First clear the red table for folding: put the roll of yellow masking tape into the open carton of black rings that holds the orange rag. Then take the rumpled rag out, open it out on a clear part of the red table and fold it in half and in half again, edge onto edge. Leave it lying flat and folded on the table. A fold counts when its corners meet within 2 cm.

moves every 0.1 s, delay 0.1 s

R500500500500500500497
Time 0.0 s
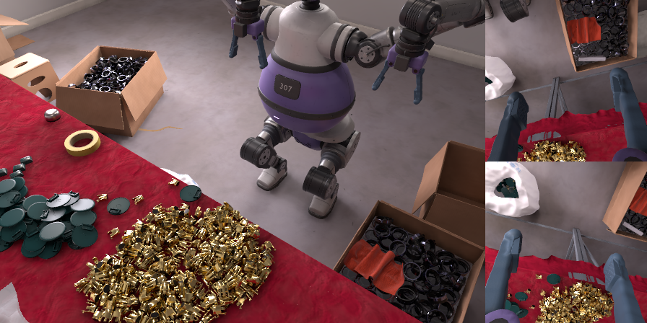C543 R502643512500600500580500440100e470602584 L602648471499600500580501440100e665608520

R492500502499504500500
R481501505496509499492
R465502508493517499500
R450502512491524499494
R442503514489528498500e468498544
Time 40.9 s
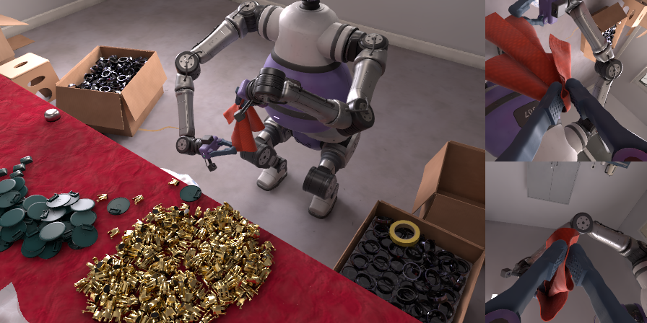C543 R492719498585470457545500589002e444688587 L496666493465567565413450505002e580672478

hold
hold
hold
hold
hold
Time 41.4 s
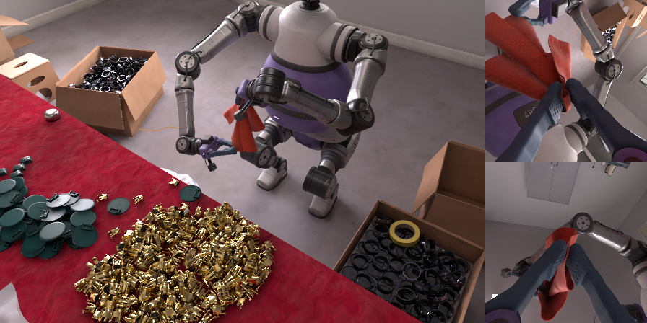C543 R492719498585470457545500589002e444688587 L496666493465567565413450505002e580672478

hold
hold
R499498500502502500500 L501502500
R497496500504503500500 L501503499
R495494500506504499500 L501505499
R494493500509505499500 L502506498500500500516
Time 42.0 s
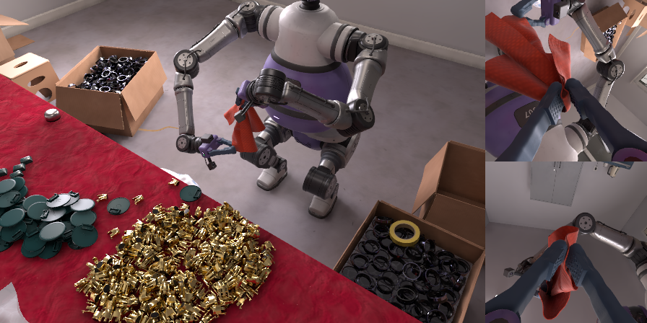C543 R491718498584472453548496588002e441686590 L496667493465567565413450505002e580673478

R492491500511507499500 L503505497
R490489499513508499500 L505504495500500500535
R489487500515509498500 L507505493501499500500
R487486500518511498500e483473521 L511505492503497501505
R485484500520512498500 L517505490506494501500
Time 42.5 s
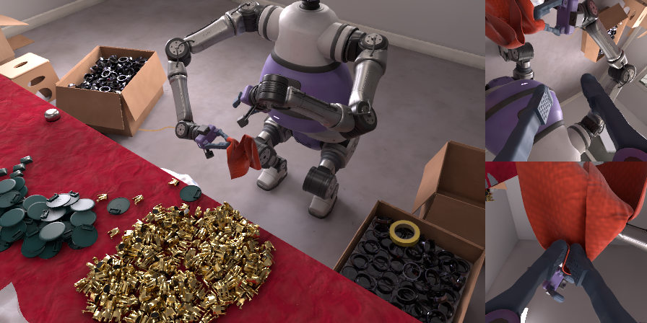C543 R485711498573486433562471573002e431674601 L500670490463565566414450502040e584676477

R484481499522514497500 L524507489509490502500
R484479499525516496500 L528511489512486503500
R484477499526517495500 L528515490514484503500
R483475498527519493500 L522521493515483504500e550534509
R484473498527520492500 L514527497516482504503e548534514
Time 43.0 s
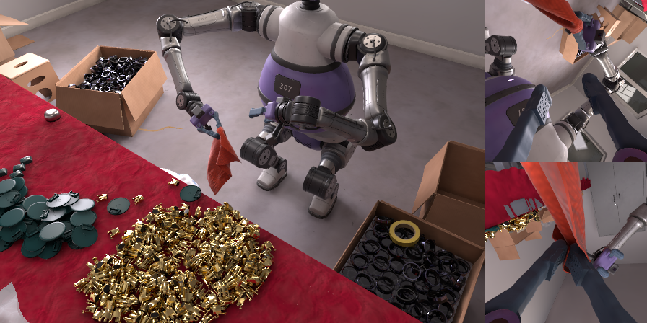C543 R477700498551514415574442535001e425657614 L513676485445550567419448472040e608692479

R487471498526521490500e497497515 L508532501517481504500
R488469498524522489500 L505535503517481504500
R488468498521523487500 L504536503517481504500
R491467497519523486500 L504536503517481505504
R495467495517524485500 L503537503517481505500
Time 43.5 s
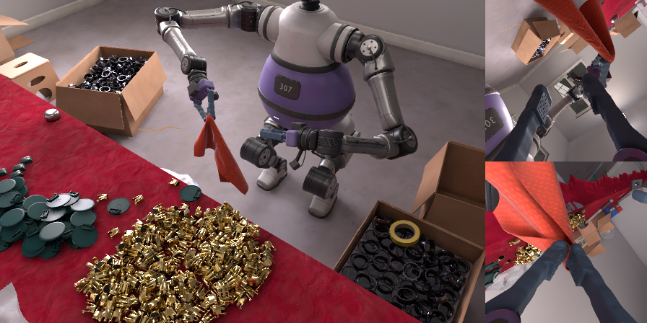C543 R470683497523546414560424475001e425653616 L517694485419524553442459430042e630711493

R497467495515524485500 L503537503517481504500
R499469495513523485500 L504536503517481504500
R500470495511523486500e511472479 L504536503516481504503e521521541
R502472495508521487500e512474481 L504537502516481504500e517520543
R504474495505520488500 L504536502516481504500e511520545
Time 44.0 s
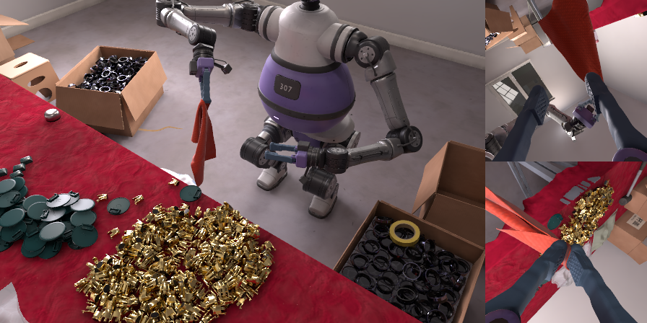C543 R470665494502564423518424438001e430639605 L519714487403504524475483405047e642724515

R504477495504518489500 L504530502513485503500e506516538
R505478495503516490500 L503520501509489502500
R504481495502514492500 L501510501505494501500
R503484496501512493500
R503488497501509494500 L500500500
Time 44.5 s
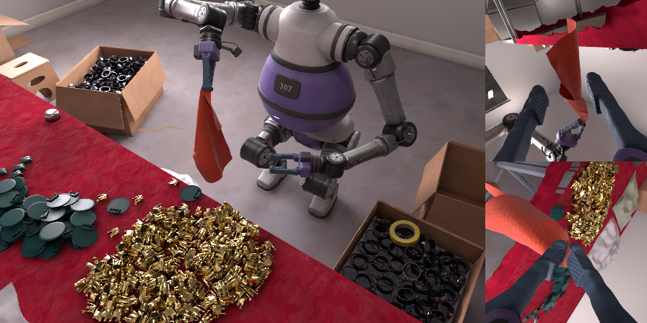C543 R472653491491569428483428433001e436631598 L520726487400496503497500400047e644729528

R503491498501507496500
R502494499501505497500
R501496499
hold
hold
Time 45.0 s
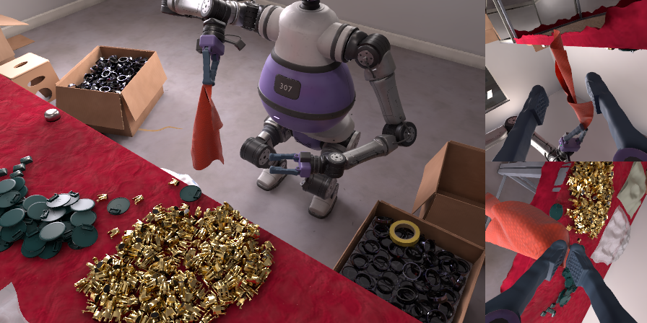C543 R473649490489571430472430434001e438629595 L520726487400497503497500400047e644729528

hold
R499500500500501500500
hold
R500500500
hold
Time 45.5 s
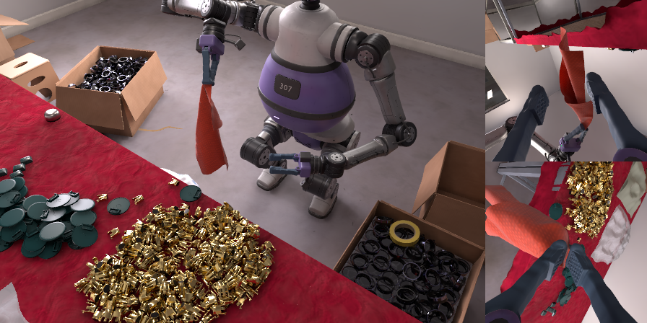C543 R473649490488571430472430434001e438628595 L520726487400497503497500400047e644729528

hold
hold
hold
hold
hold
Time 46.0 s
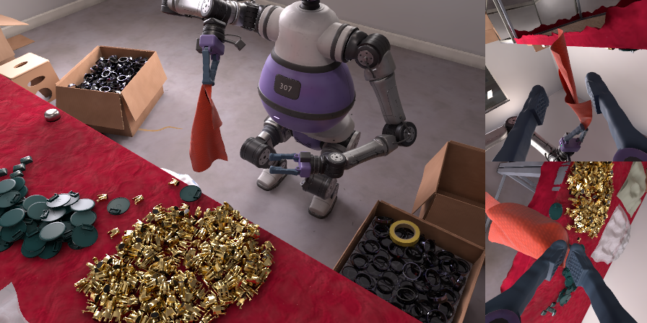C543 R473649490488571430472430434001e438628595 L520726487400497503497500400047e644729528

hold
hold
hold
hold
hold
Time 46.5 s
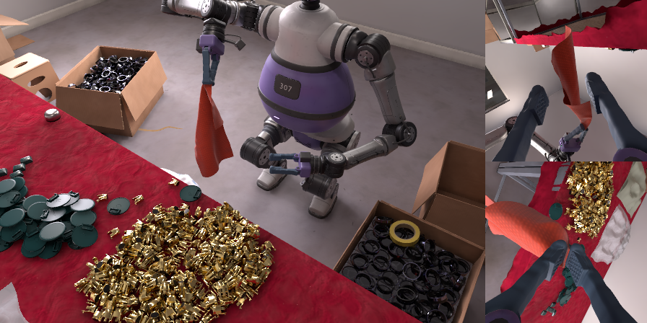C543 R473649490488571430472430434001e438628595 L520726487400497503497500400047e644729528

hold
hold
hold
hold
hold
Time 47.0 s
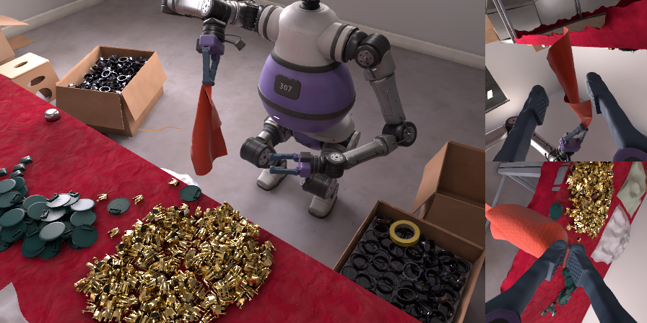C543 R473649490488571430472430434001e438628595 L520726487400497503497500400047e644729528

hold
hold
hold
hold
hold
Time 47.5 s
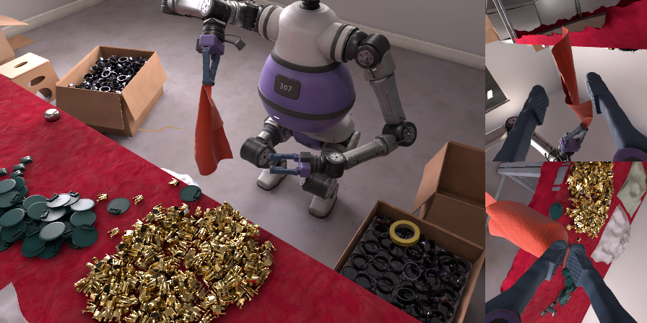C543 R473649490488571430472430434001e438628595 L520726487400497503497500400047e644729528

hold
hold
hold
hold
hold
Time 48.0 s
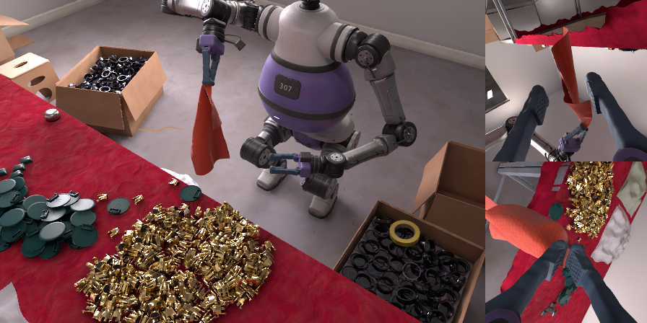C543 R473649490488571430472430434001e438628595 L520726487400497503497500400047e644729528

hold
hold
hold
hold
hold
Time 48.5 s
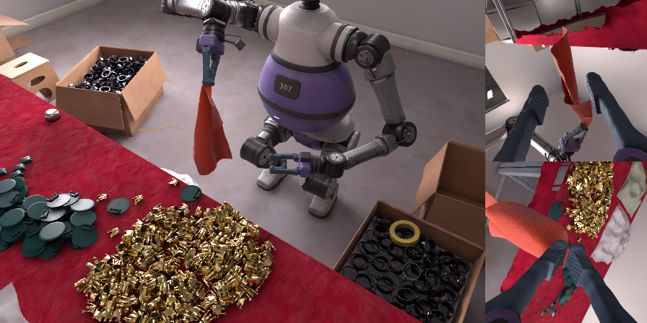C543 R473649490488571430472430434001e438628595 L520726487400497503497500400047e644729528

hold
hold
hold
hold
hold
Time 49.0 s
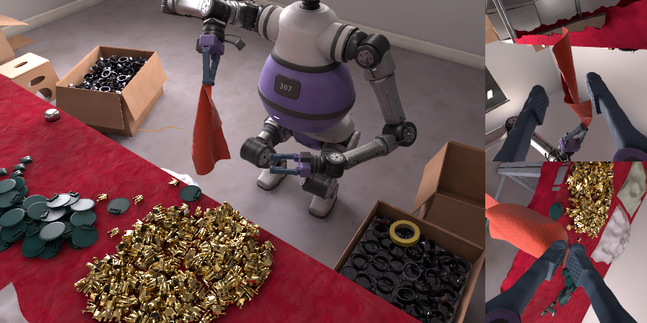C543 R473649490488571430472430434001e438628595 L520726487400497503497500400047e644729528

hold
hold
hold
hold
hold
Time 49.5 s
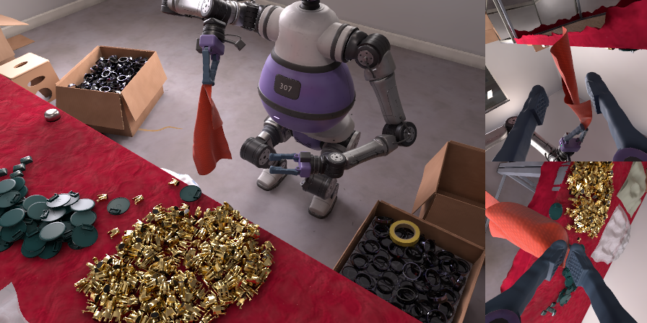C543 R473649490488571430472430434001e438628595 L520726487400497503497500400047e644729528

hold
hold
hold
hold
hold
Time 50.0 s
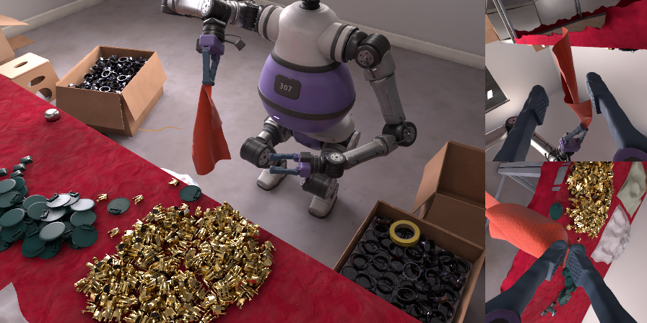C543 R473649490488571430472430434001e438628595 L520726487400497503497500400047e644729528

hold
hold
hold
hold
hold
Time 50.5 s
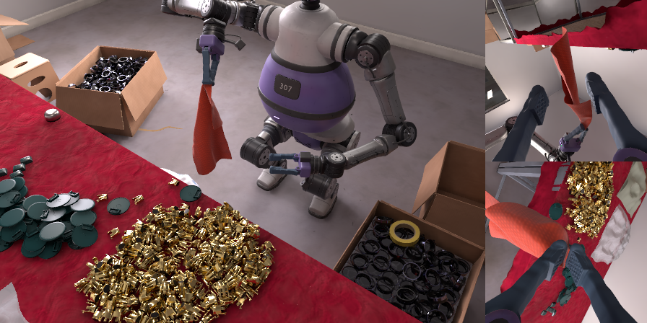C543 R473649490488571430472430434001e438628595 L520726487400497503497500400047e644729528

hold
hold
L494500500500500501500
L486500500500500503503
L478501499500500504500
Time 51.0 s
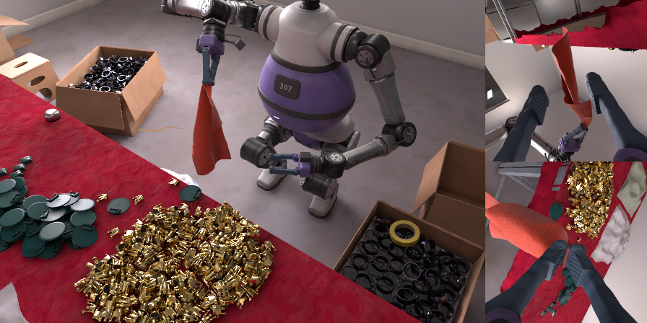C543 R473649490488571430472430434001e438628595 L518726487400495503497500400047e640731529

L472501499501500505504
L469501500500500506500
L470501500500500506500
L476501499500500505500
L484501500500500503500
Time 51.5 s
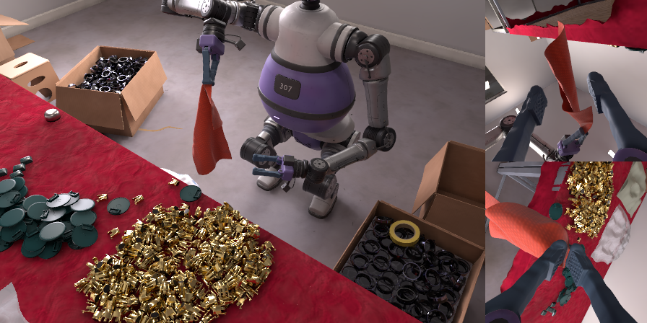C543 R473649490488571430472430434001e438628595 L503726487401485504496500400052e622737531

L492501500
L498500500
hold
hold
hold
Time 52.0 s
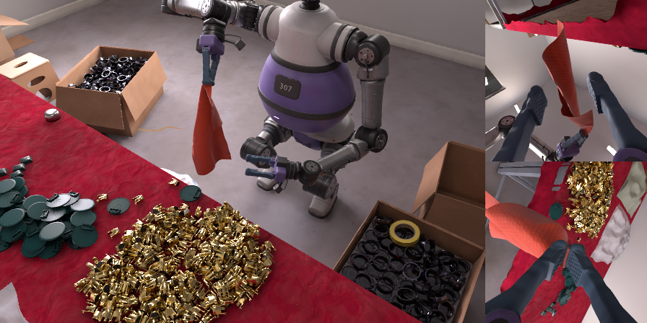C543 R473649490488571430472430434001e438628595 L500726487402483504496500400052e620737532

hold
hold
hold
hold
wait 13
L496499502500503500497
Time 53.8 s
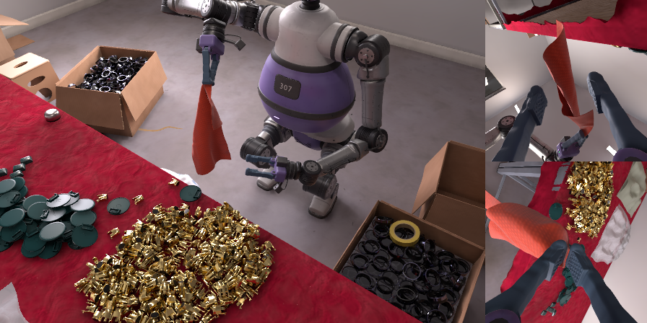C543 R473649490488571430472430434001e438628595 L500726487402483504496500400052e620737531

L492499505500507499492
L487498509500511498500e491494478
L484497510500514498500e487492475
L482497509500511498500e484493480
L482497508500507499500
